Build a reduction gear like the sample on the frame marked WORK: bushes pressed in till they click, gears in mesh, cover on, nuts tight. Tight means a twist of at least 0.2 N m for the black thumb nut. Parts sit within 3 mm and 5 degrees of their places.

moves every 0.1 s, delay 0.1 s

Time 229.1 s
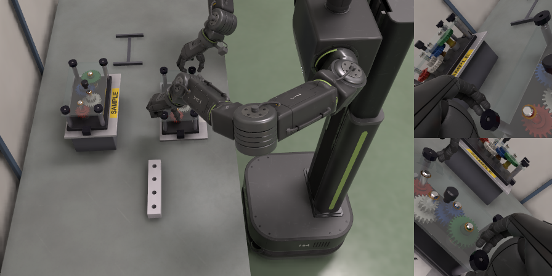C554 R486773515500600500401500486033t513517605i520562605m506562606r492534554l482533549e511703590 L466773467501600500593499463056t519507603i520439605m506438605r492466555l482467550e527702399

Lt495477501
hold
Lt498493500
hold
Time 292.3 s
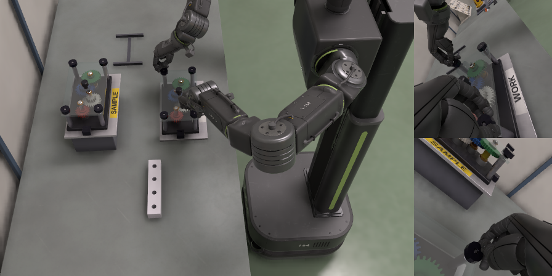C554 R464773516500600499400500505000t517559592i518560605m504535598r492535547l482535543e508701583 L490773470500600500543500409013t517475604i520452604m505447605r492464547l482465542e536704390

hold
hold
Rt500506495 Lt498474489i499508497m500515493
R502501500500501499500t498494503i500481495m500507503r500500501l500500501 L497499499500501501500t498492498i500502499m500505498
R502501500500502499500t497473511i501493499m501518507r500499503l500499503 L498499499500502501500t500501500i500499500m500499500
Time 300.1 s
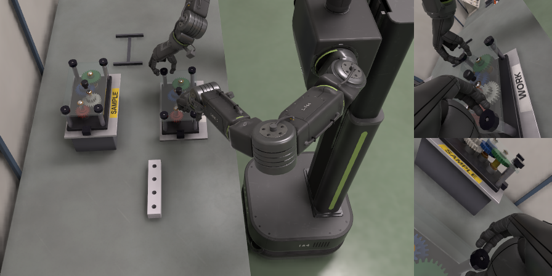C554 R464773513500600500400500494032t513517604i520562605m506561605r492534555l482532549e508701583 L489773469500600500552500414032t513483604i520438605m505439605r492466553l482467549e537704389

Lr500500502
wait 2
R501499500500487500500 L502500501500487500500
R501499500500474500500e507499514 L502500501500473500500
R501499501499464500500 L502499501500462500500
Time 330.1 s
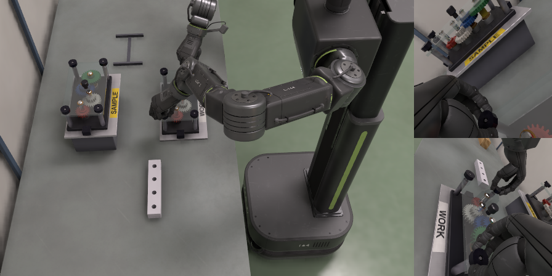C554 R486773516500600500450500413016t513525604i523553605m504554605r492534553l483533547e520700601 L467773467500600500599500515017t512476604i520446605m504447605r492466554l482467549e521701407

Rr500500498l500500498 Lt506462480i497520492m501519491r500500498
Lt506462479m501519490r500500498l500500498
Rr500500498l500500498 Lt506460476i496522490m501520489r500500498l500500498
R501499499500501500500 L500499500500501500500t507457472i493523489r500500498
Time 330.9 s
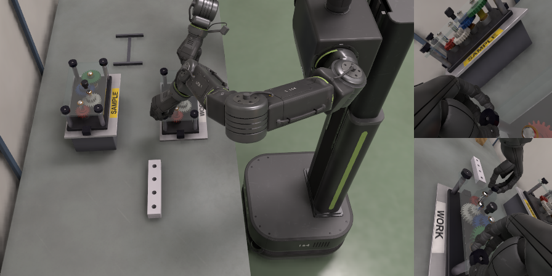C554 R487773516501600500443500418015t511526604i524550605m505555605r492535548l482534543e520701602 L467773467500600500600500507014t515475604i523446605m503450604r492466549l482467544e523700406

R500499499500514500500 L500499501500515501500
R500499499500513500500 L500499501500514500500
R500499499500509500500t512543471i493480489m499475486r499501499l500501499 Lt501458473i494527487m500516491r499499499l500499500
hold
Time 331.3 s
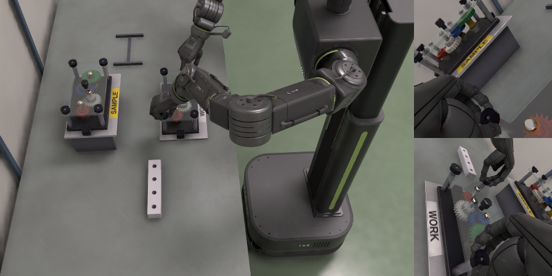C554 R487773515501600500433500426014t508525604i523549604m505555605r492535548l482534543e519703601 L467773466500600500600500494014t519475604i522444605m504452604r492466548l482466543e524700404

Rt515543471
hold
Lt498458473m500514492r500499499l500499499
hold
R500499501500502500500t516544470 L500499503500503501500
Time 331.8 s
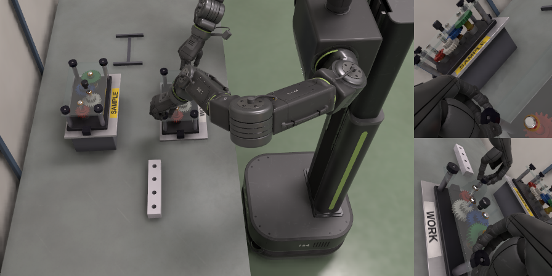C554 R487773515501600500431500428015t508525604i521551604m505555605r491536547l482535542e519703601 L467773466500600500600500492014t519475604i521444605m504452603r491465547l482465543e524700403

R500499501500505501500 L500499502500505500500t498458473i495528486m502515491
R500499500500508501500 L500499501500508500500
R500499500500509500500e497499496 L500499502500509500500
R499499501500508500500 L500499503500508500500
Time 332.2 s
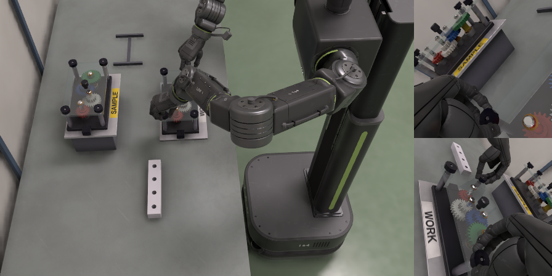C554 R487773515500600500427500431016t508525604i521551604m505555605r491536547l482535542e519704601 L467773466500600500599500486014t517475604i521444605m503452604r491464547l482465542e525700402

hold
Rt517544469i496478489 Lt497458473m501514492
hold
Lt496458473m501515491
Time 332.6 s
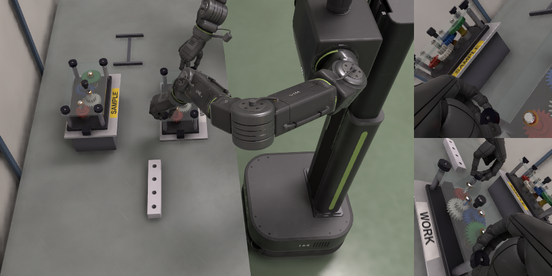C554 R487773515500600500424500435016t507525604i521551604m505555605r491536547l482535542e518703601 L467773466500600500598500482014t518474604i521444605m503452603r491464547l482465542e525700402

Lm504517489
R500499501500502500500 L500499501500502500500
R500499501500505500500 L500499503500505500500t496458473m501515491
R500499501500509500500t517545468 L500499503500509500500
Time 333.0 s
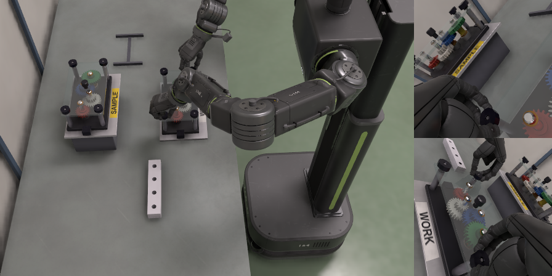C554 R487773515500600500424500435016t509524604i519552605m505555605r491536547l482535542e518703600 L467773467500600500598500481014t516475604i521444605m503452604r491464547l482465542e526700402

R500499501500511500500 L500499503500511500500
R500499501500510500500 L500499502500510500500m502516490
R500499501500507500500 L500499502500507500500
hold
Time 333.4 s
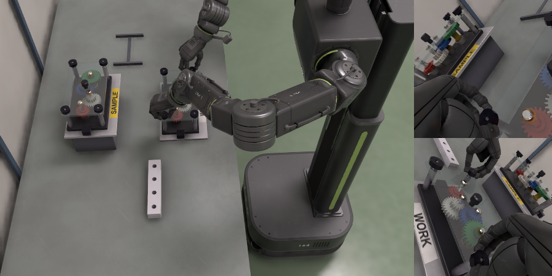C554 R487773515500600500418500443017t510524604i519552605m505555605r491536547l482535542e517704600 L467773466500600500596500472013t513474604i520444605m503452604r491464547l482465542e526700401

Lt516465477i495528488m500518489
R502498501500502501500m499478488 L507498502500502500500t514486493
Lt513491496
Lt514489494i496523489m498520489
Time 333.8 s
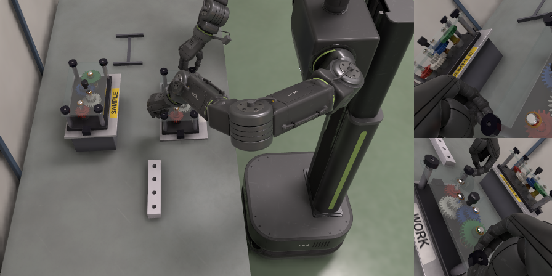C554 R486773515501600500417500444017t513523604i519553605m505553605r491536547l482535542e517704600 L465773467500600500595500469000t503445590i520452604m505454602r491464547l482465542e526700401

Lt514488492i495524488
R502499501500502500500 Lt512491495i496521490m498518490r500500501l500500501
R502499501500504500500 L508500500500501500500t509507505i499508496m499505496r500500503l500500502
R502499500500506500500 L508500500500502500500t506528512i500493500m500490501r500502506l501502505
R502499500500507500500 L507500501500503499500t505537512i501488500m500484501r500502507l501502506
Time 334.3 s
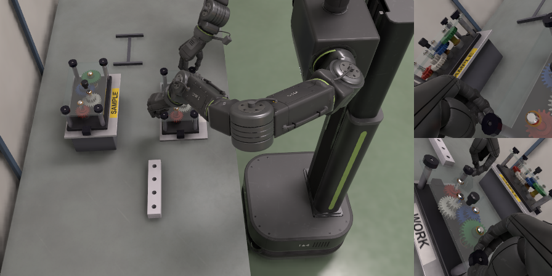C554 R486773515500600499416500445017t513523604i519553605m505553605r491536547l482535542e517704599 L465773467499600500595501468000t503446592i520451605m506454604r491464548l481465543e526700401

R501499501500508500500 L506500501500503499500t505536512i500488500m500483502
R504499504500507500500t493510496i499479490m499479488 L505501502500503499500t505533509i499491500m499489501r500501503l500501503
R506498505500506500500t491500506i499481491m499480489 L505500504500503500500t512524504i499497500m499497500
Rt491499506m499481489 Lt508507501m500501500r500500501
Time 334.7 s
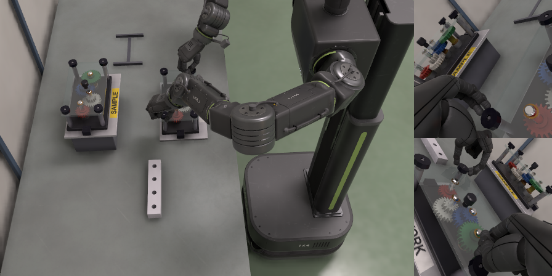C554 R485773514500600499412500453000t527561585i517546603m505548603r491536547l482535542e516705598 L466774466500600501594500465033t507482604i520437605m505436606r492466555l482467549e527700400

Rt492501501 L503498502499503500500t504499500i500502500m500502500
Rt491502499i498481490m498480487 Lt500495500m500502500
R507499505500501500500 L502498502500502500500
Rt490500501i498483491m499482489r500501499
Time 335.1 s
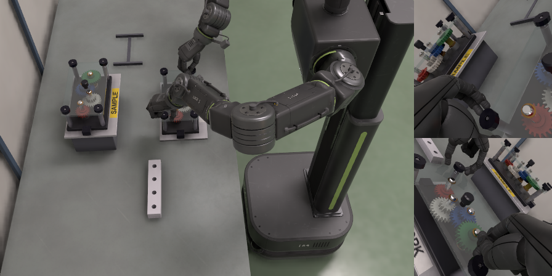C554 R485773514500600499411500455000t528561587i518545603m505548604r491536547l482535542e516705597 L466774467501600500593499463034t513485604i520438605m505438606r492466555l482467550e527700400

Rt490494506i498487494m499485492r500501498l500501499 L503498503500501501500
Rt489488509i498491496m499489494 L503498503t500499500
R506499506t490482512i500495498m500492496r500501498l500501499
Rt492477512i503498499m502497498r500501498l500501499
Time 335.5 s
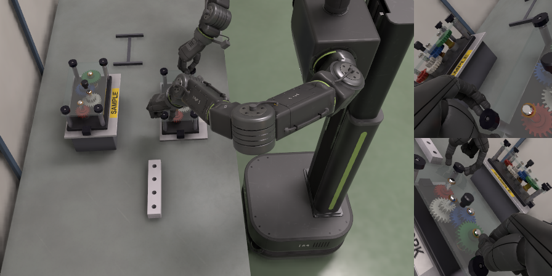C554 R485773514500600499411499455000t523558589i514548604m504548605r491537545l481536541e516705598 L466774467500600500592500461033t512484605i520438605m505438605r492466555l482467550e527700400

Rt492471514i503502501m501500500r500501499l500500499
Ri502501500r500500502l501499502
Rt493488506i501494498m500493497r500499504l501498504
Rt496504498i499484493m499483491l501498504
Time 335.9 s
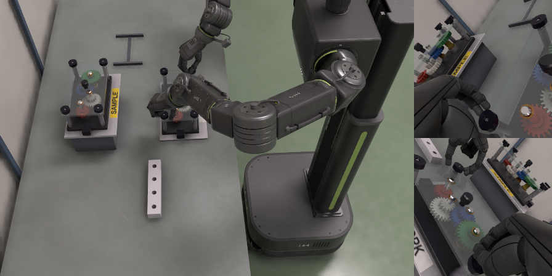C554 R486772515500600499410499456000t522547596i517553606m505553606r492537546l481536541e516705598 L467773467500600500592500461032t512483605i520438605m505438605r492466555l482467550e527700400

R501500502500500500500t498517487i497476488m499476485
Rt498519485i498475487m499475485l501500500
Rm500477486r500500499l500500499
Rt498519486i492476488
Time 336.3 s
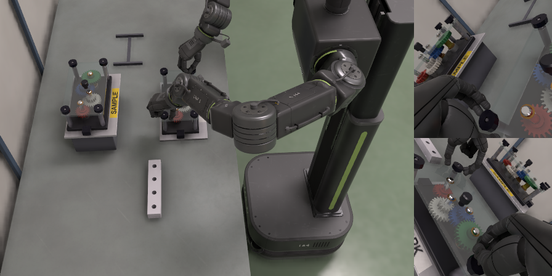C554 R485773515499600499410499456000t522548595i522551605m504548604r492536549l482534544e516705598 L466773467500600500592500461033t512484605i520438605m505438605r492466555l482467550e527700400

R505498501t497519486i493475488
Rt497519486i493474488m499480487r500501499l500501499
Rt497515489i493476489m499481489r500501498l500501498 Lt501499500
Rt497508495i496479492m499485492
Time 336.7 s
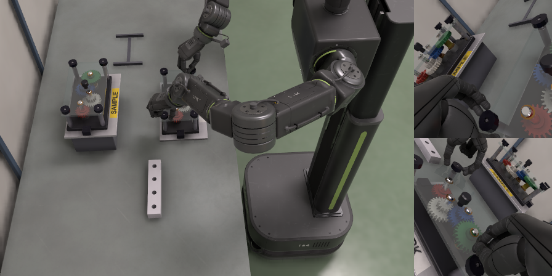C554 R485773514499600499410499456000t520550595i520552606m505547604r492536547l482535543e516705597 L466773467500600500592500461032t512484605i520438605m505438605r492466555l482467550e527700400

Rt496504497i497482493m499487493
R506498501t495498500i496488496m499492495r500500501l500500501
R506498500501501499500t493483505i496500500m498502499r500499503l501498504
R507498500t493470507i500512501m498512500r500498506l501498507
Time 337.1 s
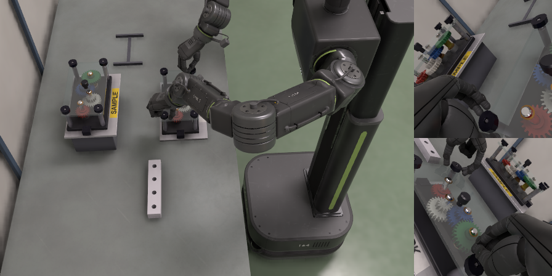C554 R485772515499600499410499456000t519547596i521551606m508548605r492536546l481535542e516705598 L466773467500600500592500461032t513483605i520438605m505438605r492466555l482467550e527700400

R506498500t494468507i500514501m500514500l501498505
R505501502501501499500t495467506m500513500
R503503502500501499500t496471504i500505500m500506500r500500502l500500501
R503504503500502500500t497474503i500501499l500500501 Lt499500500
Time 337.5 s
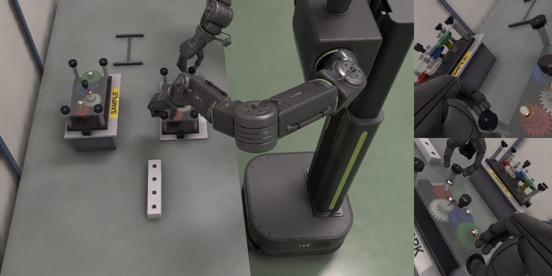C554 R486771515500600500410500457031t513520602i520564607m506563605r492534552l482533548e516704597 L467773467500600500592500461032t513483605i520438605m505438605r492466555l482467550e527700400

Rt500496501m500499500r500500502
R504499501t501507500l500500501
R504499501500501500500t501511500r500500502l500500501
Rt501508500i500499499
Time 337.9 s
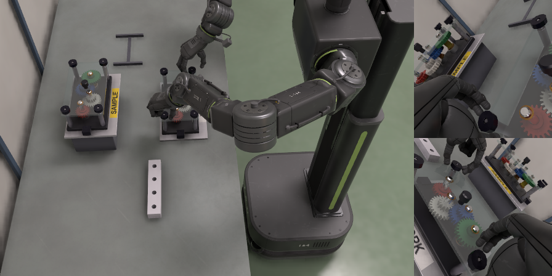C554 R487772515500600500409500458040t512510604i520564606m506563605r492534554l482533549e516705597 L467773467500600500592500461032t512483605i520438605m505438605r492466555l482467550e527700400

hold
Rt500502501r500499501
hold
hold
hold
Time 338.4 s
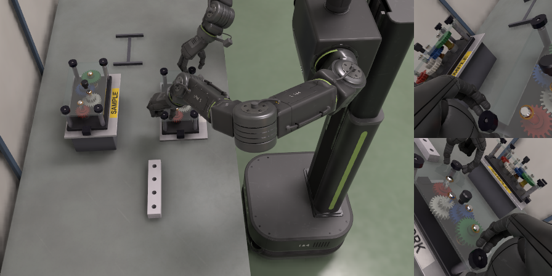C554 R487772516500600500409500459034t512516605i520563605m506563605r492534556l482533550e516705598 L467773467500600500592500461032t512483605i520438605m505438605r492466555l482467550e527700400

R501489500t500497500i500503500m500503500 L501489500t500504500i500496500m500496500
R500477500500499500500 L502477500500499500500
R497464500500497500500 L506464501500498500500
R492460499500495500500e509477503 L512460501500497500500
R479467499500494500500e505481499 L524466502500496500500
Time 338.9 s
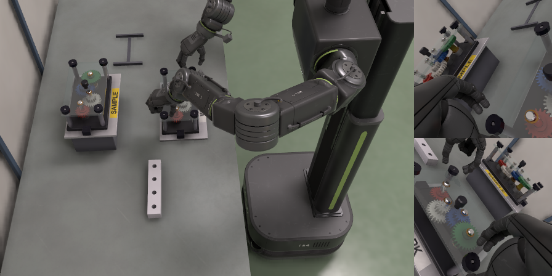C554 R487766516500600500409500458039t512514605i520565605m506566605r492534556l482533550e517702598 L467768467500600500593500462039t512486605i520435605m505435606r492466555l482467550e528697399

R466481498500494500500 L536479502500496500500
R457497498500494500500 L545495503500496500500e512493491
R455510498500494500500 L547509503500496500500
R460523498500494501500 L543521503500495500500
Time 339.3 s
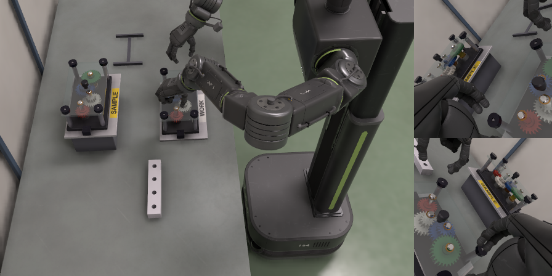C554 R476759515501600500413501451040t512513605i520565605m506566605r492534556l482533550e517698597 L478759468499600500594501467039t512487605i520435605m505434606r492466555l482467550e534693395

R467531499500494501500 L537530503500495499500
R479533499500494501500 L525531502500496499500
R489529500500495501500 L514527501
R497519500e496509497 L506518501500499500500
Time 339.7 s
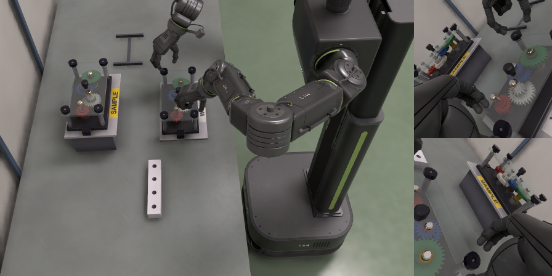C554 R465767514501600500416501446040t512513605i520566605m506566605r492534556l482533550e514702594 L489767469499600500596501472039t512487605i520435605m505434606r492466555l482467550e533697395

R500510501e498503498
hold
hold
hold
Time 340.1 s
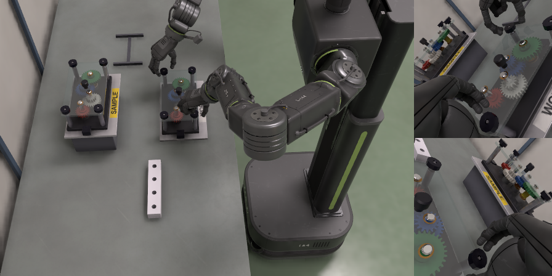C554 R464772514500600500417500444040t512513605i520566605m506566605r492534556l482533550e513704593 L490772469499600500596501473039t512487605i520435605m505434606r492466555l482467550e532700395

R501499500
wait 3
R501499500
hold
hold
R499501500500508500500t500506500i500495500m500495500 L500502499500507500500t500494500i500505500m500505500
R497504499500515500500 L500504499500515500500e506498495
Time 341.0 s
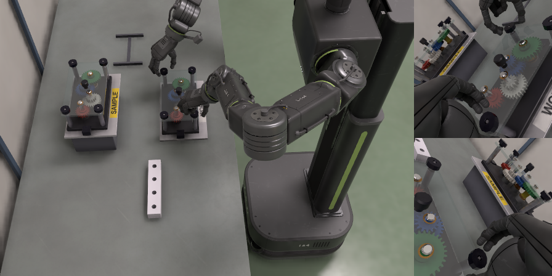C554 R464772514500600500417500444040t512513605i520565605m506566605r492534556l482533550e513704593 L490772469500600500596501472039t512487605i520435605m505434606r492466555l482467550e532700395

R497504499500516500500m500495500 L499504499500521500500t500494500i500505500m500505500
R498502498500512500500t500505500i500496500m500495500 L500501499500523500500t500495500i500505500m500506500e509499492
Rt500505500i500496500m500495500 L501500499500517500500t500496500i500505500m500506500
Ri500496500m500495500 Lt500496500i500505500m500506500e504507494
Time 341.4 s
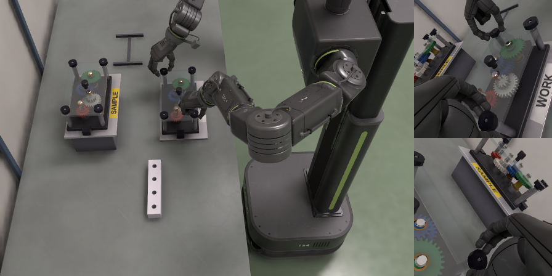C554 R463773514501600500409501458027t512520605i520560605m506559605r492534556l482533550e511706591 L490773469500600500588500452025t512480605i520441605m505441606r492466555l482467550e534699393

Rt500500499i500496500m500495500 Lt500495500i500506500m500506500
Ri500496500m500495500 Li500501500m500501500
Rt500499500i500496501m500499500 L501500500500501500500t502483494i499509497m500509496r500500499l500500499
R502499500500501500500i500496500 Lt504466483i497518493m499517491r500500497l501500498
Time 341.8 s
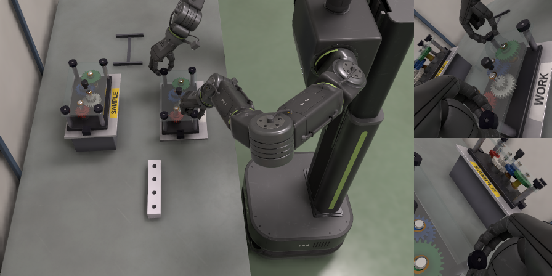C554 R463773514501600500409500459022t512520604i520555605m506555606r492534556l482533550e511706591 L489773469500600500585500447021t512478605i520444606m505445606r492466555l482467550e535701391

R502499500500505500500i500495500 L501500500500505500500t507455471i496525488m499524486
R502499500500510500500t502518495i499491497m499490496r500500499 L500499500500510500500t507457472m499523487l501500498
R502500500500514500500t504534486i497483493m499482492r500500497l501500498 L500499500500513500500t507457472i496525489m500523487r500500498l501500498e503501497
R501500500500515501500t507543475i496477488m499476487 L500498500500514501500m500523487r500500498e503505497
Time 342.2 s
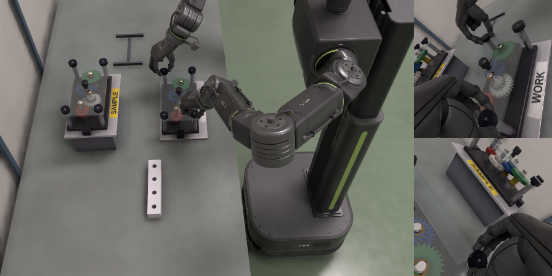C554 R463773513501600500406501467018t512523604i520552605m505554605r492534555l482533549e510706589 L490773469500600500580500440015t514474604i523446605m504447605r492466552l483467547e536700391

R501499500500514501500t508543474i496477488m499476487 L500499501500514500500r500500498l500500498
R501499500500513500500t508540477i497479490m499477488r500500498l500500498 L500499500500513500500
R501499501500511500500t509540476i496479490m500477487r500500498 L500499501500511500500i496526488r500500498l500500498
R500499501500509500500t511542474i497478489m500476486r500500498l500500498 L500499501500509501500e501503498
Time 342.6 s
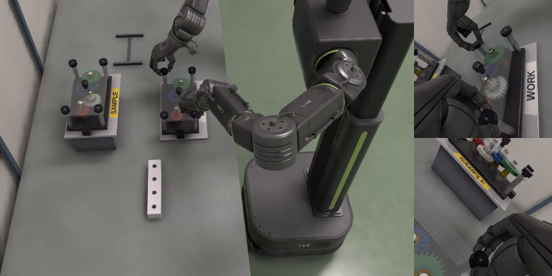C554 R463773513500600500402500480017t508524604i518552605m504554605r492533552l482533547e509706588 L489773469500600500571500430016t516474604i520445605m504447605r492467551l482467545e537701390

R501499502500507500500r500500498l501501498 L501499501500507501500
R501499502500507500500r500500498 L501499501500506500500t501458472m500521488r500499498l500499499e501508497
R501499502500507500500 L502499502500506500500
R501499503500506500500t514542474r500501498l500500498 L502499502500506500500
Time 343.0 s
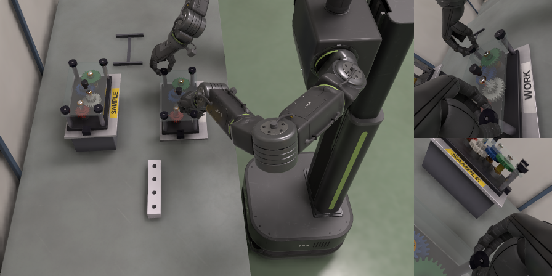C554 R463773513500600500401500488016t507524603i519551605m504554605r492533550l483534545e509706586 L489773468499600500565500424015t518474604i520444605m504448604r492466549l482467544e537702389

hold
hold
R501499503500502500500 Lt499458473r500499499l500499499
Rt515542473r499501499l500501500
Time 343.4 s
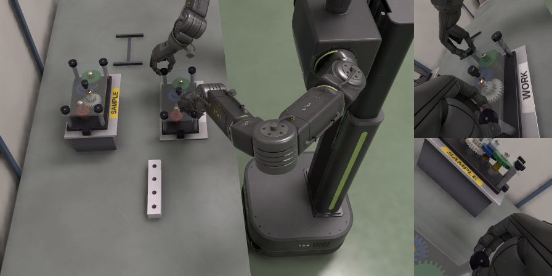C554 R463773513500600500400500492016t506524603i519551605m504554605r492534548l482534543e508706585 L489773469499600500562501421015t518474604i520444605m504448604r492466548l482466544e538703389

hold
Lt498458473r499499499
R501499503500502500500 L502499502500502500500
R501499503500505500500 L502499502500505500500
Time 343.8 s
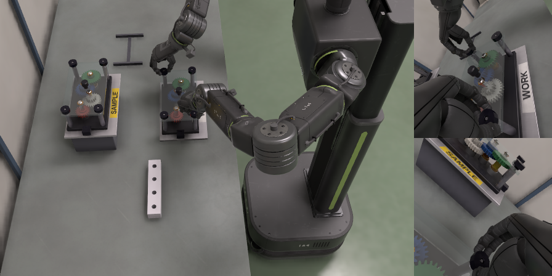C554 R463773513500600499400500493016t507524603i519551605m504554605r491535548l482535543e508707585 L489773469499600500562501421015t518474604i520444605m504448604r492465547l482465543e538703389

R501499503501507500500t516542473m500475485r500501499 L502499502500507500500t497458473
R501499504501508500500e497498493 L502499502500508500500
R501499504500507500500e498498495
Re499497497 L502499502500504500500
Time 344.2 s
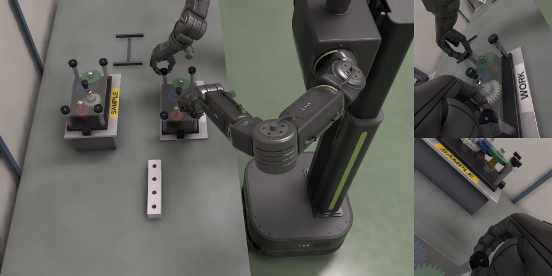C554 R463773513500600500400500499017t508524603i519551605m505554605r491536547l482535543e508706584 L489773469500600501556501417015t517474604i520444605m503448604r491464547l482465543e538703389

Lt495458473
hold
R501499503
Rt516543473
